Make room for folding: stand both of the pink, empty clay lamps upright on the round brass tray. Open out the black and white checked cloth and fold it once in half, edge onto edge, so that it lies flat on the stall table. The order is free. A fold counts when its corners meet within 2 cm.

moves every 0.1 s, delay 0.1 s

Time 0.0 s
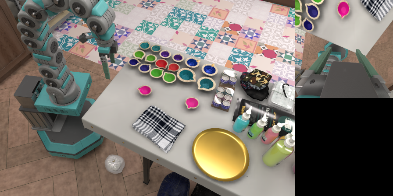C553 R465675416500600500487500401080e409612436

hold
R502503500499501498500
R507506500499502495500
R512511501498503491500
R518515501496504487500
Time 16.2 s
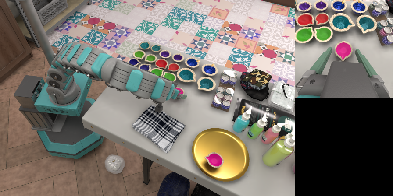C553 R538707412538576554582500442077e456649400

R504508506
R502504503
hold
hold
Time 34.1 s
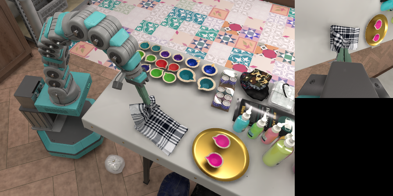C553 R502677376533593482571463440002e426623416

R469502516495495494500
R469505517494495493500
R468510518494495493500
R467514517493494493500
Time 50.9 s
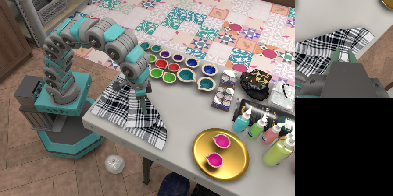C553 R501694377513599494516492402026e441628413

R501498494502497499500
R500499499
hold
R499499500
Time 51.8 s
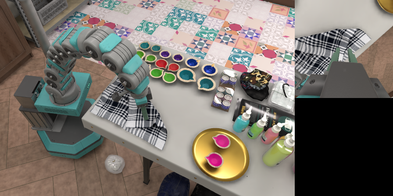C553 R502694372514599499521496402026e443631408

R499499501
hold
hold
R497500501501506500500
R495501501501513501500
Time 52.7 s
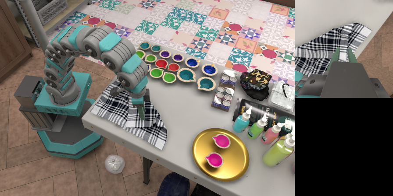C553 R499695373512599497496498400026e441630409

R494502502502518501500
R494502502501518500500
R493501502501517500500
R493500501501517501500
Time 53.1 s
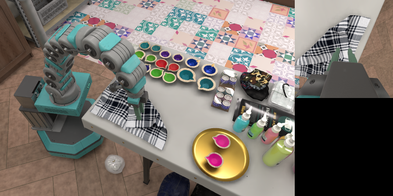C553 R497697374510599496469500405026e440629410

R494501501501518501500
R494502502501518501500
R493502502502517501500
R493502502502517500500
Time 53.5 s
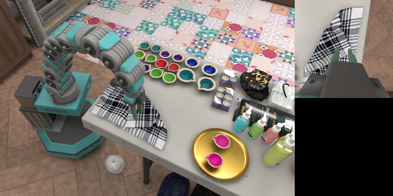C553 R494697374508600496445501417026e439628411

R493502501501517500500
R493502502501517501500
R494503502502518501500
R494502501502518501500
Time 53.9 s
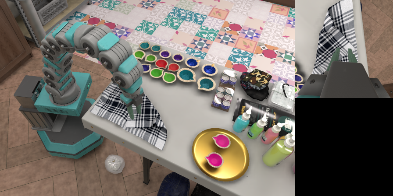C553 R491699375506600496425502434026e437628412

R493502501501517501500
R494502502501517501500
R494502502501518501500
R493502502501518501500
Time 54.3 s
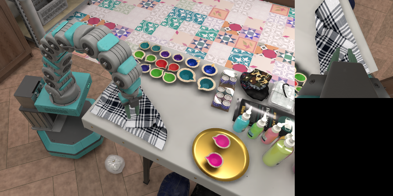C553 R489700375503600497410502457026e437628412

R493502502502517501500
R493502502502517501500
R494503502501518501500
R494502502501517500500
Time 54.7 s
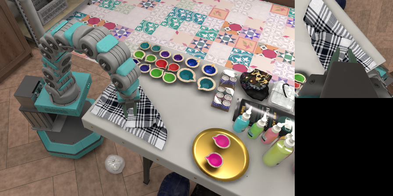C553 R486701376501600498401501483026e436628412

R494502502502516500500
R494501502501514501500
R497500501500508501500
R499499501
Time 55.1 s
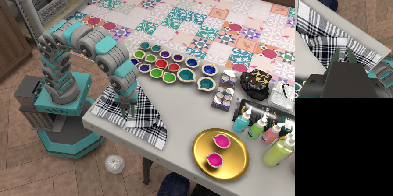C553 R484702377500600500400500505026e435627412

hold
R499499500
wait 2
R499505500
R498512500
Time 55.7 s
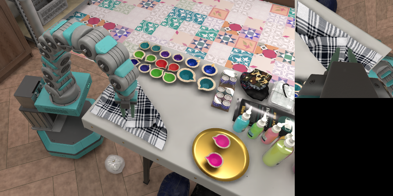C553 R484703377500600500400500506026e435627412

R498515500
R498515500
R499514500
R499511500
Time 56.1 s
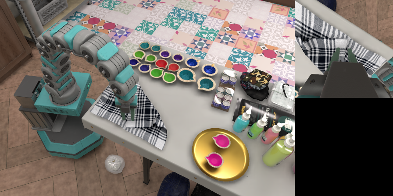C553 R483710377500600500400500506026e435629412

R499505500
hold
R500499501500500499490
R500499501500500499490
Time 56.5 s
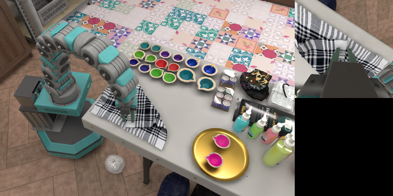C553 R483712376500600500400500506026e435630411

R499499500500500500490
hold
R500499500500500500490
hold
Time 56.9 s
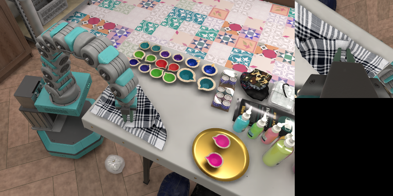C553 R483712377500600500400500506013e435630411

hold
hold
R499499500500500500493
R499499500500500500493
hold
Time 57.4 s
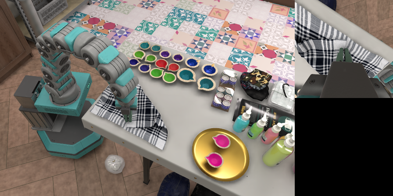C553 R483712377500600500400500506004e435630411

R500500500500500500495
hold
hold
R499501501
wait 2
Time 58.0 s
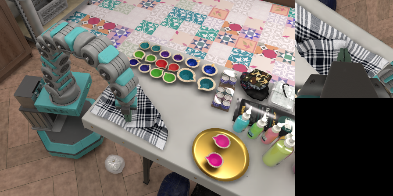C553 R483712377500600500400500506001e435630411

hold
R500500500
R502495501
R503489502
R504487503
R504487503
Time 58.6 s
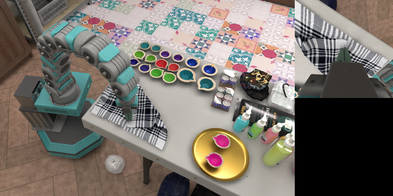C553 R485709377500600500400500506001e436629412

R502492501
hold
hold
hold
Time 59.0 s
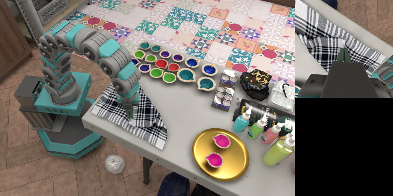C553 R486706377500600500400500506001e437629412

R502494502499498499500
R506487503497495499500
R511477506495491499500
R516470508494487499500
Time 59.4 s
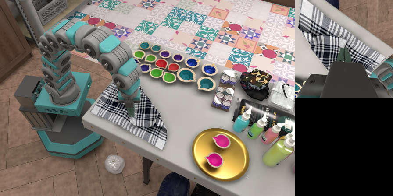C553 R488702378501600497400501501001e437628414

R519470510493485499500
R522474510492485500500
R523479511491485501500
R524484511491485501500
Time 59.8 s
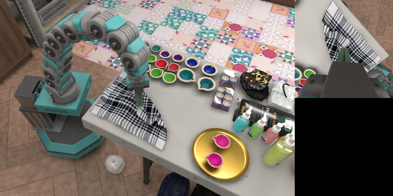C553 R497690383503599486402500479001e442625422

R526487512491484501500
R528490513491484501500
R529494513491485501500
R529496513491485502500
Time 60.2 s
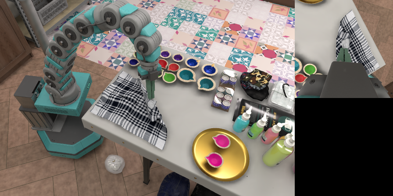C553 R509685388506596473410494457001e450626430

R530500513491485503500
R530504513491485504500
R529507513492485505500
R529509513492485505500
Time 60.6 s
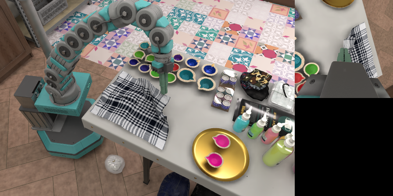C553 R522686394508592462423481439001e459631438

R527513512493485507500
R525516511494486508500
R524518509494487508500
R522521509494488508500e526524510
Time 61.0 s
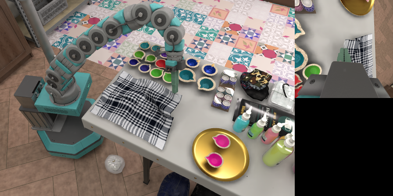C553 R534692400507589454441467427001e470640444

R519524508493494507500e526524515
R517525508492499506500e527525520
R513525506493501504500
R507520504494501502500
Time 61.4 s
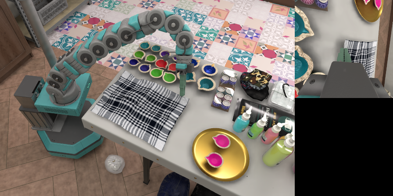C553 R543703404501584446451453427001e482651450

R503515501496500501500
R501512500497500500500
R500506499
hold
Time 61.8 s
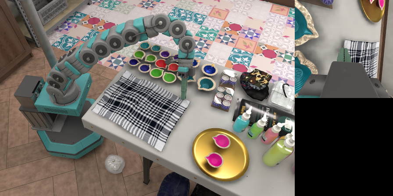C553 R545710404499580441451448430001e485655454

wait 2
R499500500
R499500500500499500513
R499498499
R499496499500500500500
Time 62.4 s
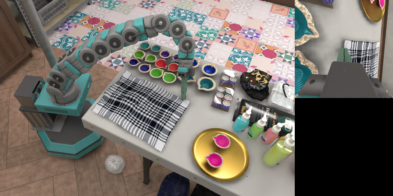C553 R545710405500580441451448430001e485655454

hold
hold
hold
hold
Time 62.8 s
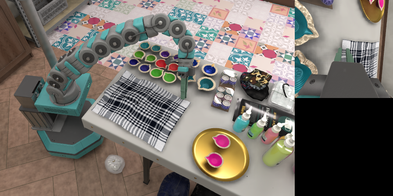C553 R545709405500580441451448430014e485655454

R500494502
R499487505
R496479507e501495507
R492475507501500500512e498490509
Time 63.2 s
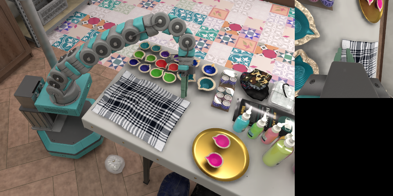C553 R545707406500580441451448430014e485655455

R480481501504500500500e484478500
R466490493508500500500
R457495487510500500500
R454500486510499501500
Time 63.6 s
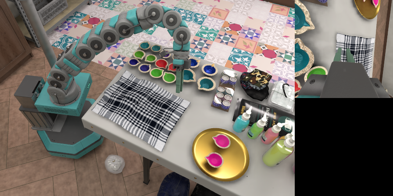C553 R536699406500584446451453427019e477644454

R453502485510499500500
R452501485511500500500
R453500485511500500500
R452501485511500501500
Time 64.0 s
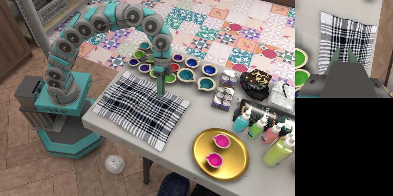C553 R516700399501591459452465420026e457632444

R452500485510500501500
R453500484510500501500
R453500484510500500500
R453500484511500500500
